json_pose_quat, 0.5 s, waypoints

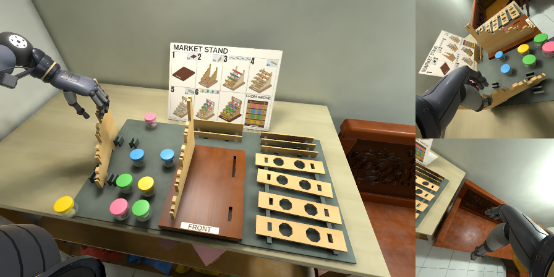R 399 -457 1147, 0 0 -100, 100 0 0, 96, tips 15 -12 123, 21 106 124, 4 106 125, -13 107 122, -28 104 102. L 441 532 981, 0 0 -100, -50 86 0, 26, tips 15 -26 124, 21 -67 125, 4 -68 125, -13 -68 121, -28 -70 109. Base. Head 22 46. Camera 125 30 1374, 64 26 -72, 38 -93 0
{"right": {"position": [0.399, -0.457, 1.147], "rotation": [0.000, -0.707, -0.707, 0.000], "gripper": 0.096, "thumb": [0.015, -0.012, 0.123], "index": [0.021, 0.106, 0.124], "middle": [0.004, 0.106, 0.125], "ring": [-0.013, 0.107, 0.122], "little": [-0.028, 0.104, 0.102]}, "left": {"position": [0.441, 0.532, 0.981], "rotation": [0.002, -0.260, 0.966, -0.001], "gripper": 0.026, "thumb": [0.015, -0.026, 0.124], "index": [0.021, -0.067, 0.125], "middle": [0.004, -0.068, 0.125], "ring": [-0.013, -0.068, 0.121], "little": [-0.028, -0.070, 0.109]}, "base": [0.000, 0.000, 0.000], "head": [0.385, 0.803]}

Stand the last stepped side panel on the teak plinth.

{"left": {"position": [0.443, 0.531, 0.921]}}
